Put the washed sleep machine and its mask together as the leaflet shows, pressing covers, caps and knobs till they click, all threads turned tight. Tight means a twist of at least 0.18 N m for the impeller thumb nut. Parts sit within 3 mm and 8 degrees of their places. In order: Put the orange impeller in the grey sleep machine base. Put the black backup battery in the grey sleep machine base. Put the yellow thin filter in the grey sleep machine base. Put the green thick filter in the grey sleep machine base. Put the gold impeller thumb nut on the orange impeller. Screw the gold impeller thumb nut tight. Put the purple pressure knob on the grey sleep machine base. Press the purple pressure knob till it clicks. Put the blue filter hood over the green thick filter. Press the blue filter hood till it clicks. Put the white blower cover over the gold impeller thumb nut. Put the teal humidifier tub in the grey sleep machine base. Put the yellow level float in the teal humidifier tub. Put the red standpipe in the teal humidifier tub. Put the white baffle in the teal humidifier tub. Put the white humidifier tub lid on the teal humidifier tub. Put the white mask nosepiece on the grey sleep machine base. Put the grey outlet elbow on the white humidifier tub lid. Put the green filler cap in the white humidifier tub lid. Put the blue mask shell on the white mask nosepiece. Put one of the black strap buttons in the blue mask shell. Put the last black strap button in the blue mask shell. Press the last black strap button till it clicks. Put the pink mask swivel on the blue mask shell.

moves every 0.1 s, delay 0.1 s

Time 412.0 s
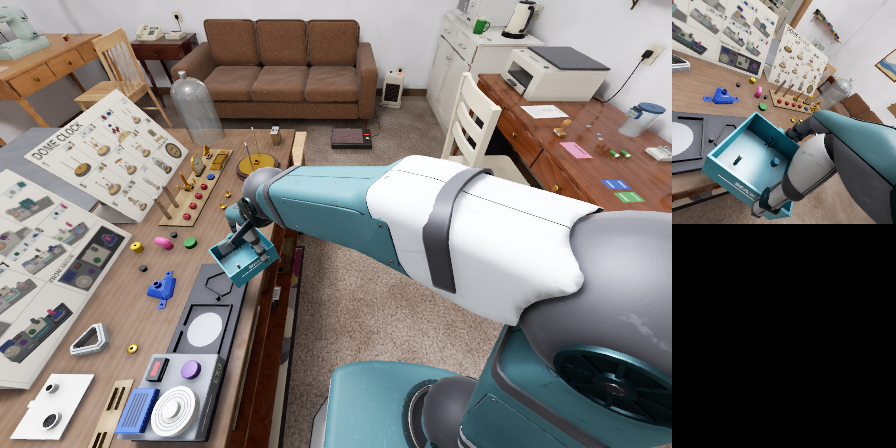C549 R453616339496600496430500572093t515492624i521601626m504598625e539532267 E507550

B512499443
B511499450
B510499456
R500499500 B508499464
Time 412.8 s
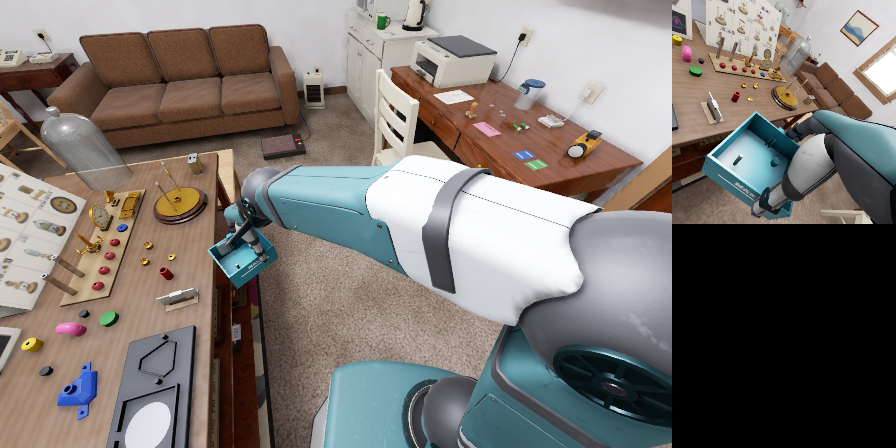C549 R452615339496600496430500572093t515492624i521601626m504598625e539532267 E507550

R500500499 B503500507
B506500516
B510500526
R499499500 B513500535
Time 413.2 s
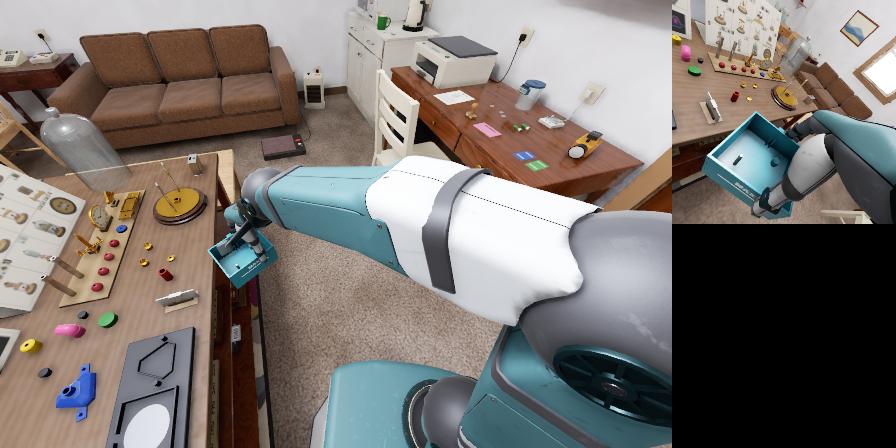C549 R452616339496600496430500572093t515492624i521601626m504598625e539532267 E507550

B517500544
B520501552
R500500499 B523501559
B525501565
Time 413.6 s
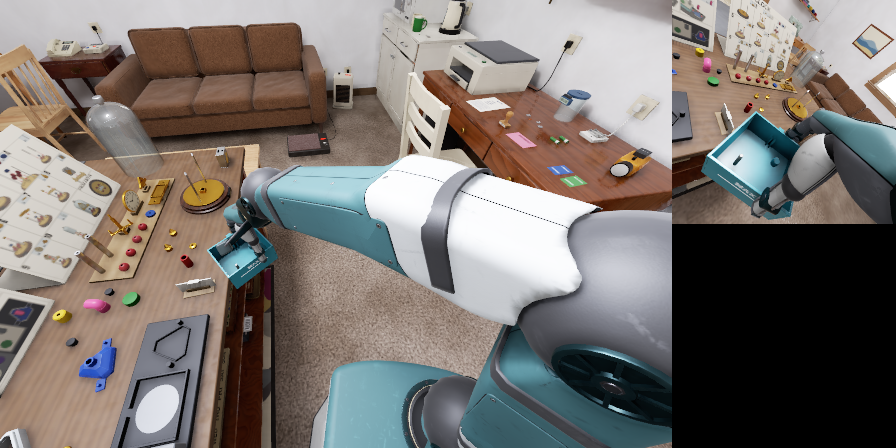C549 R452615339496600496430500572093t515492624i521601626m504598625e539532267 E507550

B527501571
B529502576
Rt500529503 B531502580
B532502582
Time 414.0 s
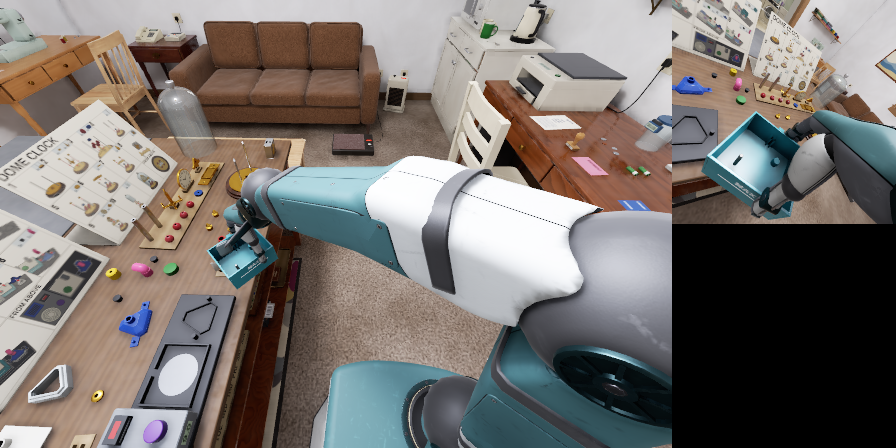C549 R452616338496600496430500572093t515492624i521601626m504598625e538532269 E507550

B532503584
R499499499500499500500 B532503585
B532503582
B532503579
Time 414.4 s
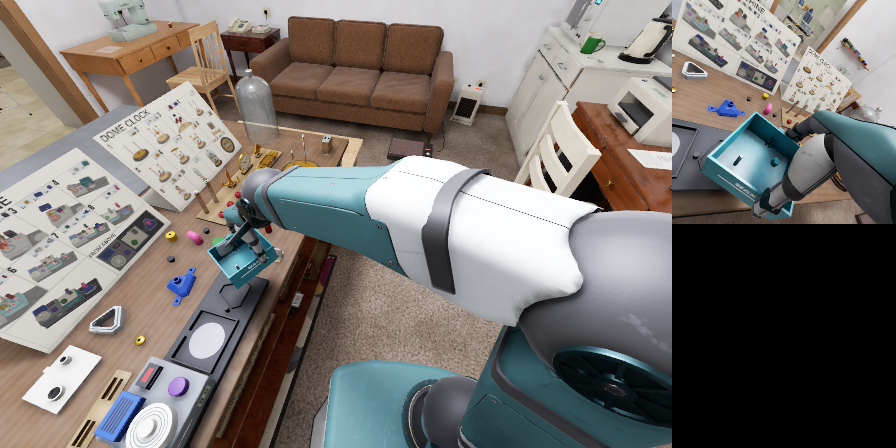C549 R452615338497600496430500571093t514491624i521601626m504598625e539532267 E507550

R500500500 B530502577
B528502572
B527502568
B525502562
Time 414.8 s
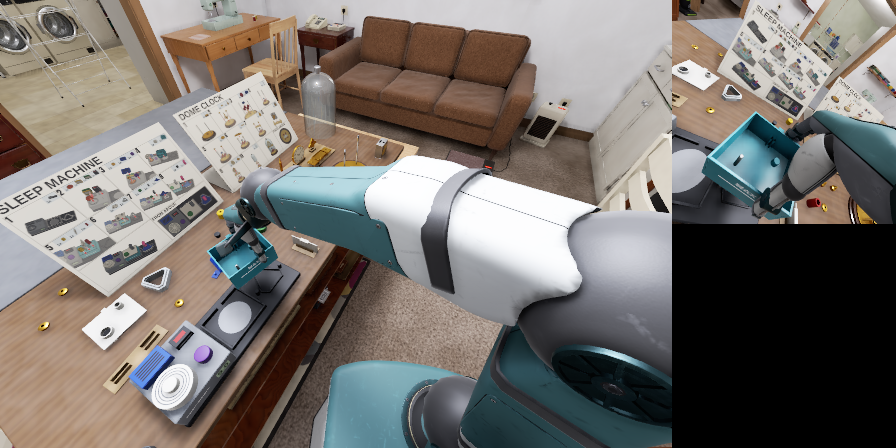C549 R452616338497600496430500571093t514491624i521601626m504598625e539532267 E507550

B522502554
B519501546
R500499500 B515501538
B512501530
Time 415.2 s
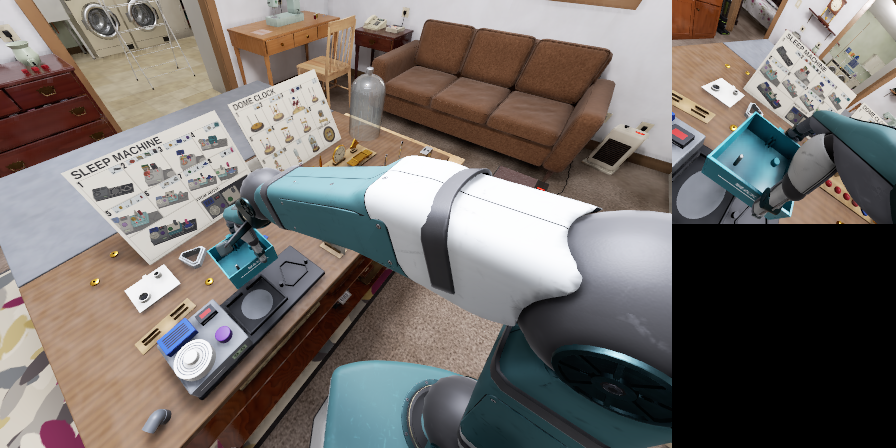C549 R452616338497600496430500571093t514491624i521601626m504598625e539532267 E507550

B509501522
R501500500 B505501512
R501500500500501501500
R501499500
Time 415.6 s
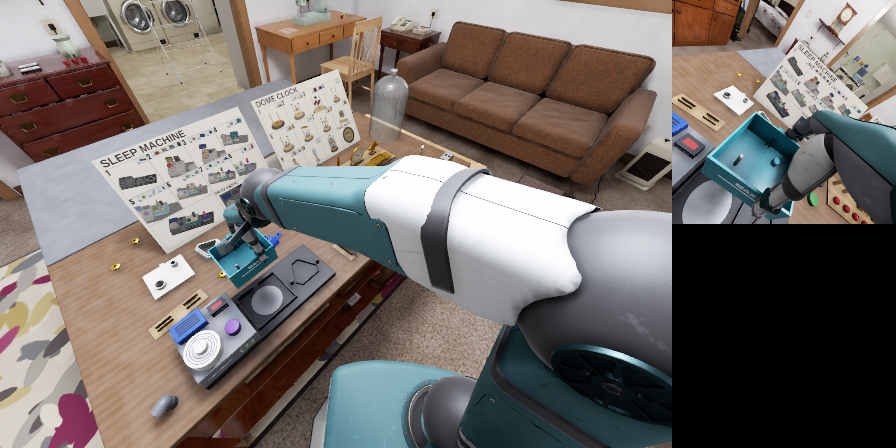C549 R452616338497600496430500571093t514491624i521601626m504598625e539532267 E507550

R501499500500500500500
hold
hold
R504503496
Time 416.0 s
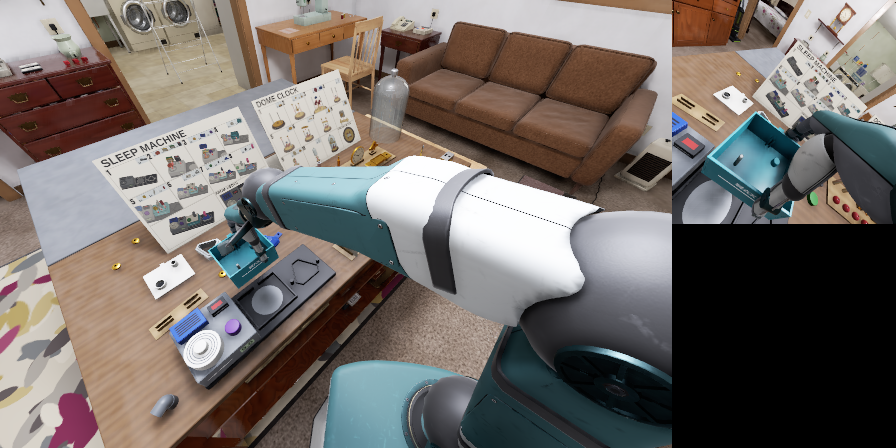C549 R453616339496600497430500572093t514491624i521601626m504598625e539532267 E507550

R509509491
R515516484
R520522479t502529503i500487503
R521528479500499500500
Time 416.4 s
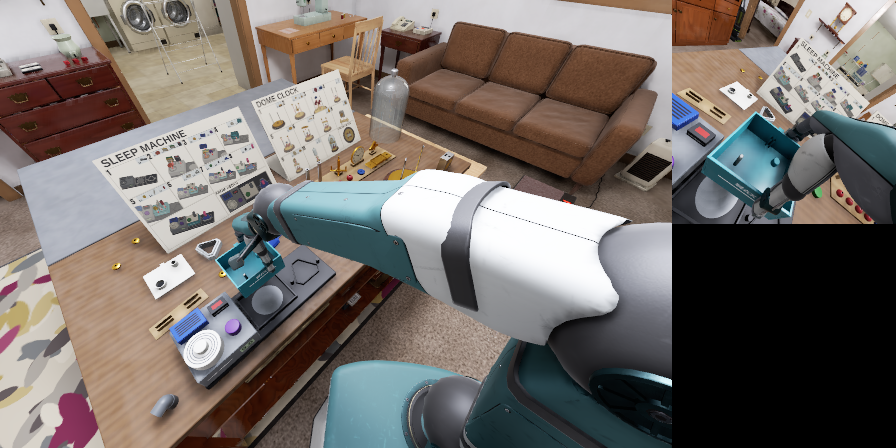C549 R457621334496600497430500572093t514491624i521601626m504598625e542532265 E507550

R517532481
R508533488
R500530496500499499500
R494523501
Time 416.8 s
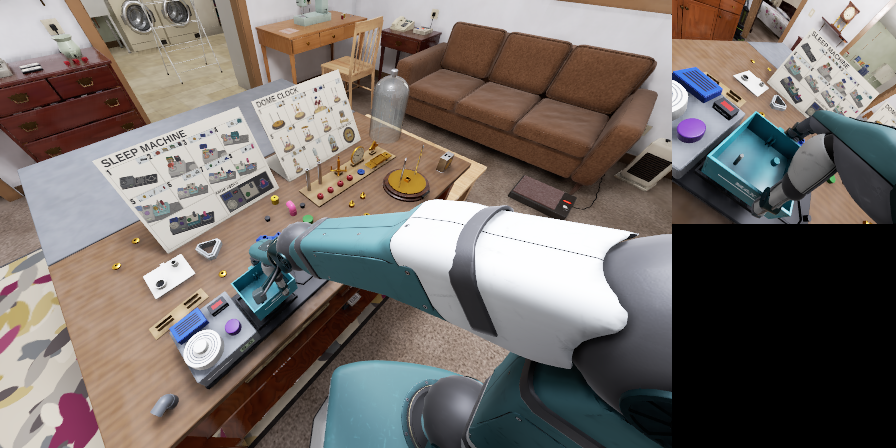C549 R463634328496600497429500571093t514492624i521601626m504599625e543532263 E507550

R492514503500499500500
R495506502
hold
hold
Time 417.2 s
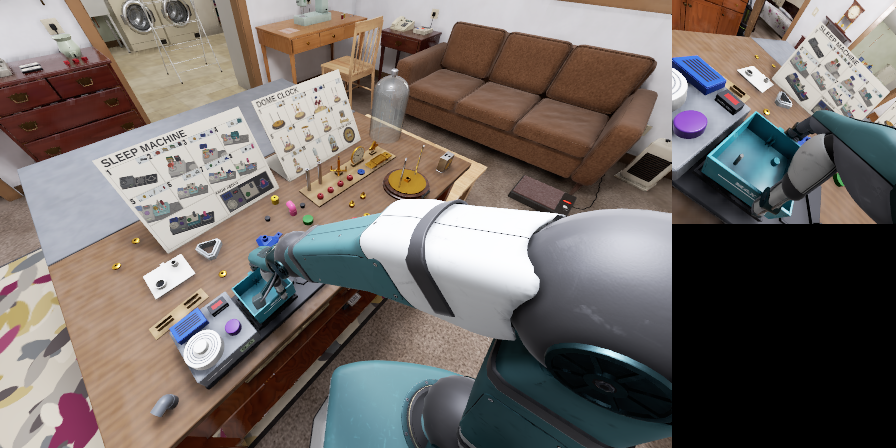C549 R461640328497600497428500570093t514492624i521601626m504599625e538532268 E507550

hold
R500500500
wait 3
R499501500
R499504500500501501500
R498507500
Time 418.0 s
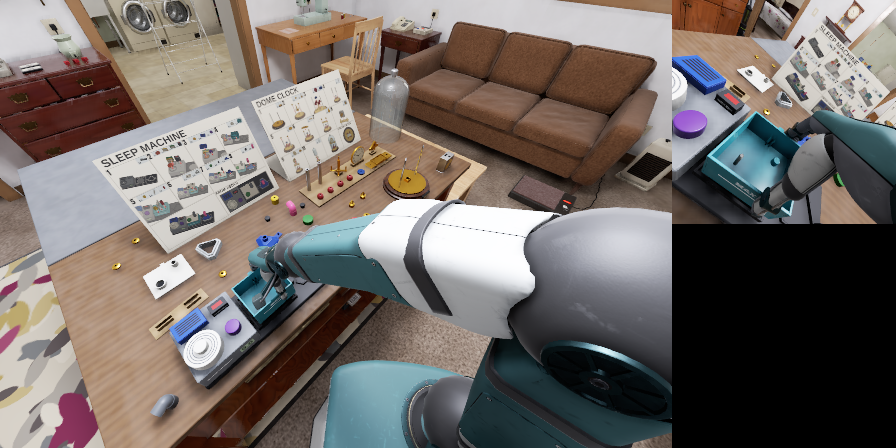C549 R460640329496600497429500570093t514492624i521601626m504599625e538532268 E507550

R498508499
R499507499
R500507499
R500505500
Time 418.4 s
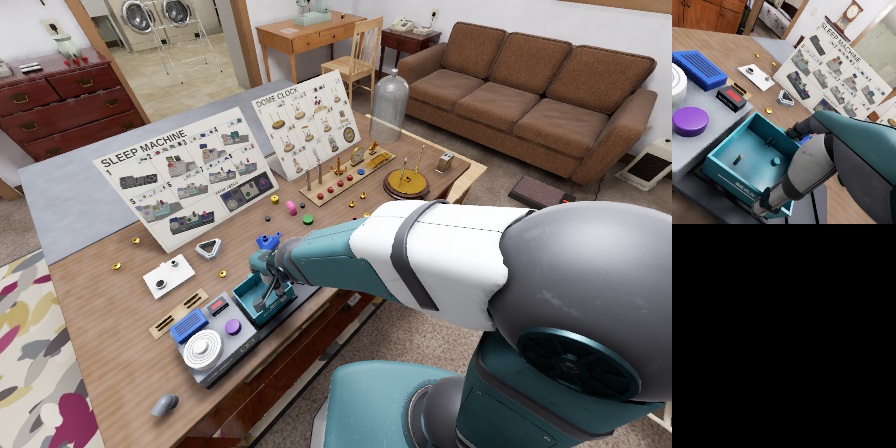C549 R460644328495600497429499570093t514492624i521601626m504599625e536533270 E507550

R499503500
hold
Rt503528503i498487503m500491501
hold
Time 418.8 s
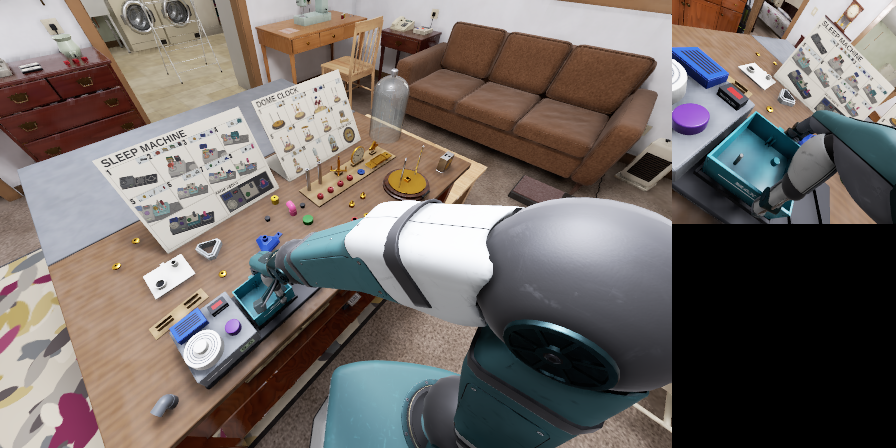C549 R460645328495600497429499570093t515492624i521601626m504599625e535533271 E507550

hold
R500500500
R500502500
R500504500
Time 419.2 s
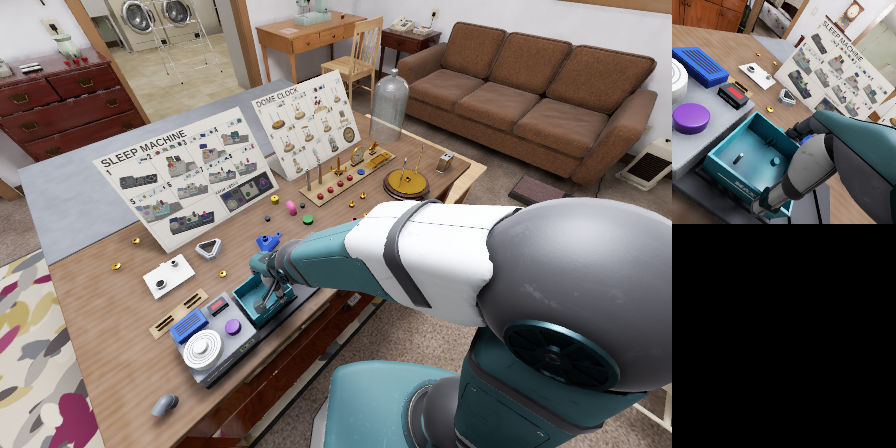C549 R460645328496600497429499570093t515492624i520601626m504599626e534533271 E507550

R500504500t501528503i500487503
R501503500
R501503500
hold
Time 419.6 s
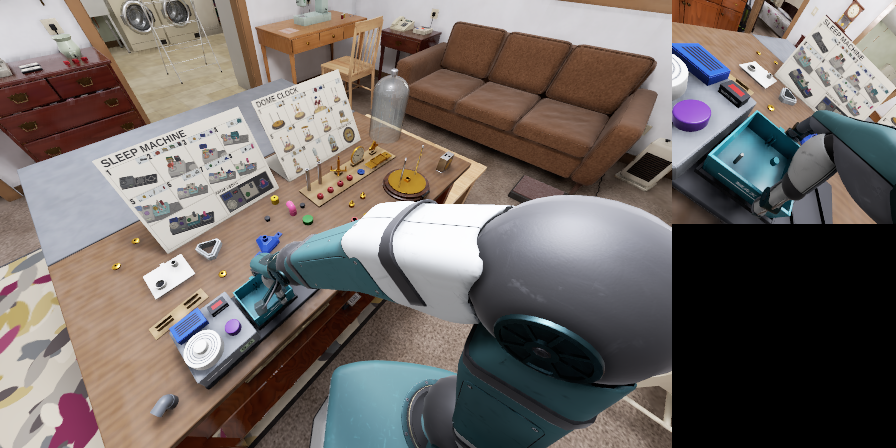C549 R460647328495600497429499570093t514492624i520602626m504599626e534533271 E507550

hold
Rt502521502i500490502m501493500
Rt501507501i500497501m500497500
Rt500499500i500501500m500501500
Rt500497499m500503500
Rt500497499m500504500
R500501500500500500500
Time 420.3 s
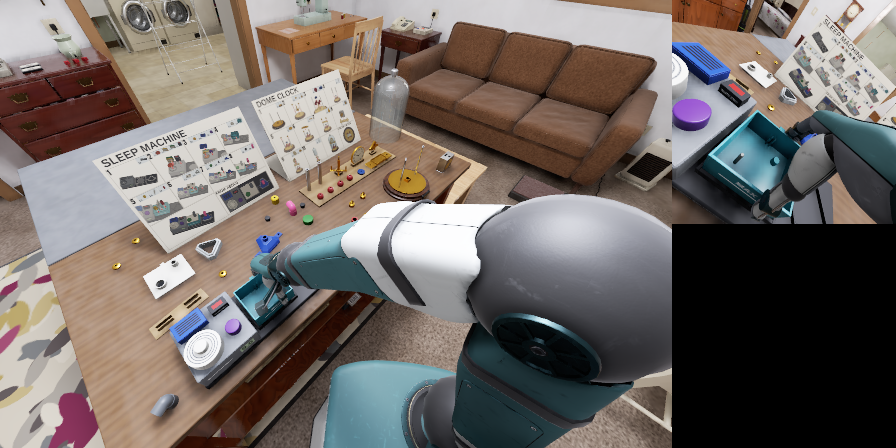C549 R460647328495600497429499570096t514489623i520603625m504601626e533534272 E507550

Rm500502500
Ri500501500
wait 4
Rt500499500m500502500
Rt501499501i500501500
hold
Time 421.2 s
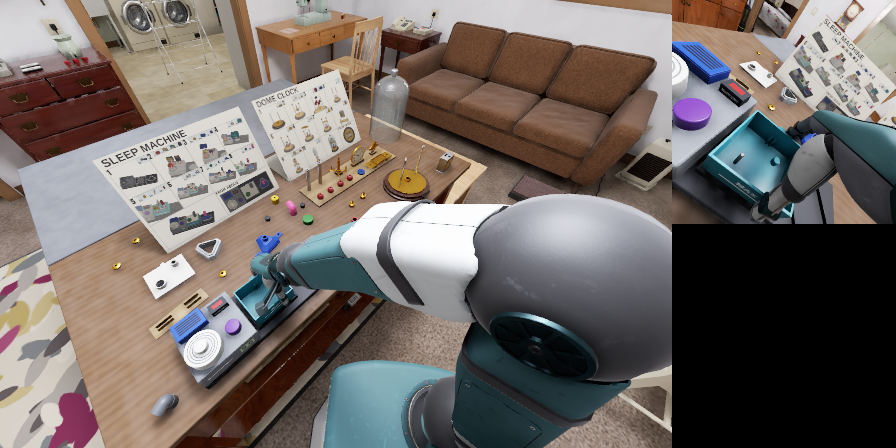C549 R460647328495600497429499570096t514487622i521604625m504604626e533534272 E507550

Rt501501501i501501500
hold
R500499500
R500497500i500501500
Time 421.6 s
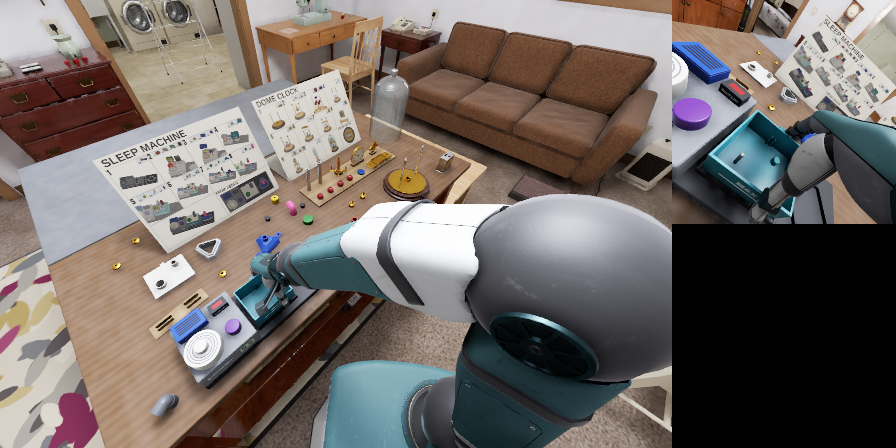C549 R460647328495600497429499570096t515487623i521605624m504605626e533534272 E507550

R500492500
R500487500
R500482500m500501500
R500479500
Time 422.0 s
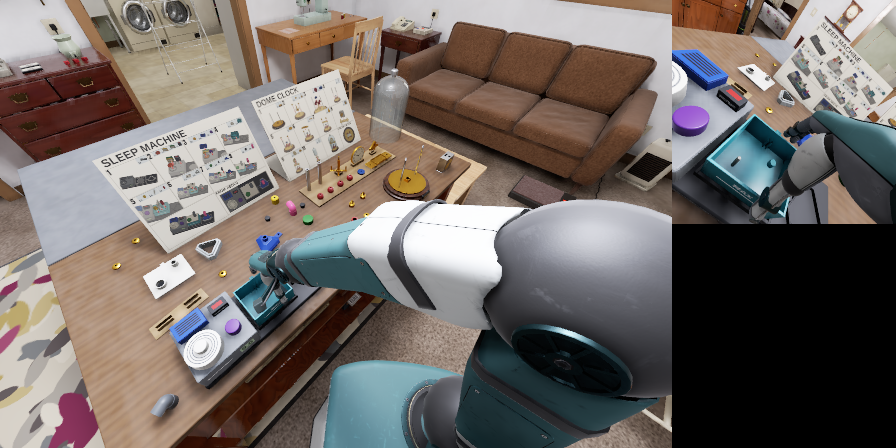C549 R460643328495600497429499570096t515488623i521604625m504605626e535533270 E507550

R500482500
R500487500
R500493500
hold
